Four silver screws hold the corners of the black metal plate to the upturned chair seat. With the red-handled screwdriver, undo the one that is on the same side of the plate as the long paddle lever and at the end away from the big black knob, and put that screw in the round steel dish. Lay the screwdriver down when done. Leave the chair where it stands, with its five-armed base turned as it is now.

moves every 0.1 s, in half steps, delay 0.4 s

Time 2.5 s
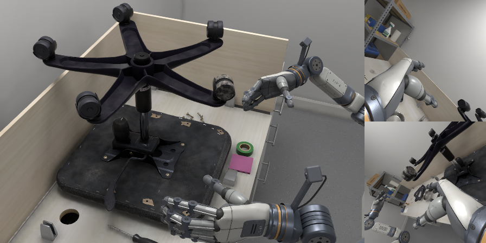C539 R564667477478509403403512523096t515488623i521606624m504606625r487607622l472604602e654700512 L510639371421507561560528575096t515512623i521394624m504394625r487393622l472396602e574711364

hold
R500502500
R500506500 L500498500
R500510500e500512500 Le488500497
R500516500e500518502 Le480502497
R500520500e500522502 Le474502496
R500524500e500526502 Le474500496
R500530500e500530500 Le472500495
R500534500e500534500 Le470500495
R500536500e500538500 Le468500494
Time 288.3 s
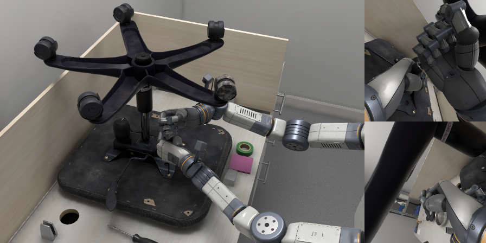C539 R496683463477479405403515520000t535565602i520542564m506540564r490537559l478537555e595707491 L498710497500500600600500500000t517438610i520456567m505461567r491465561l481471581e559701395

L485500511505492495500t502487491i499500494r500498497
Rl500499500 L486498513512492495500
L488498514516494494500
Rl499499500 L492496515518496494500t500497499i499502496m499498497r500497499
L497496514516498494500t501495497m498498496r500496500
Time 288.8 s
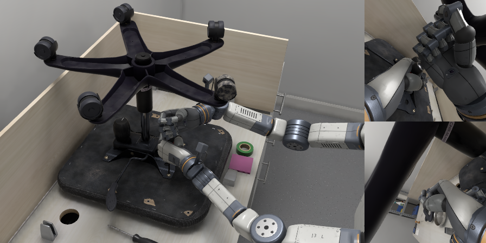C539 R496683463476481405403515521000t535565602i520542564m506540564r490537559l479538554e595707491 L499710497502499600600502498000t518437610i522456567m506461567r490465561l481471581e558701394

Lt501494496i499501495r500496501l501500499
Li500500494m499499494r500495502l502500498
R496540499 Lt501492495m500500493l502501497
Lt504489493m501500493l501498499
Rl501500500 Lt504484489i501500494m502500493l501501495
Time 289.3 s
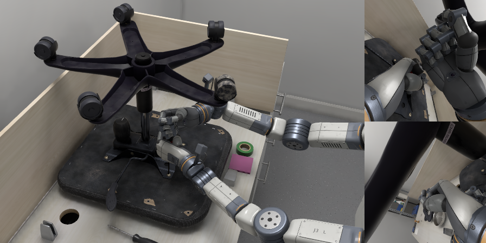C539 R496683464479482404403512519000t535565602i520542564m506540564r490537559l478537554e594706491 L497709498498493600600501502000t517438611i521457568m505461567r490466560l481472580e561701399

Lm503500493l501502494
Lt503484489l502503492
Ll502502492
Lr499496500
Rl500501500 Li499500494m500500493
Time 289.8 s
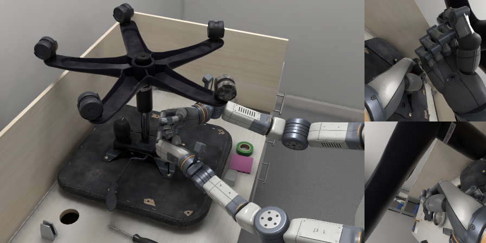C539 R496684464480482404402511518000t535565602i520542564m506540564r490537559l478537554e593705491 L497709498498494600600499502000t517438611i521457568m505461567r491465561l481472577e561701400

hold
hold
hold
Lt506485488i500502496m499498497r500497498l499496502
Lt506483486i500501495
Rl500499500 Lt505483486i501501495m499498496
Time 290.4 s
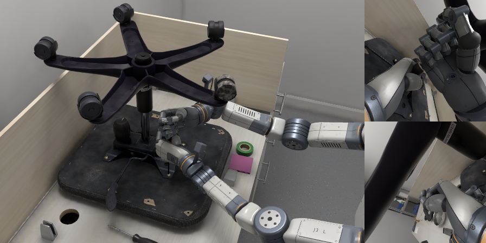C539 R496684464480482404402511518000t535565602i520542564m506540564r490537559l478538554e593705490 L497709498498494600600500502000t517437611i521456568m506462566r490465560l482475568e561701400

Lt504483486i501500494m500499495r500496499l500498501
Lm500499494r500496500
Li499500494m501500493r500496501l500498500
Ll500498500
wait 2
Lt500483486i500502496m500498497r499497498l502501493
Lt499482486
Li500501495m500498496r499497499
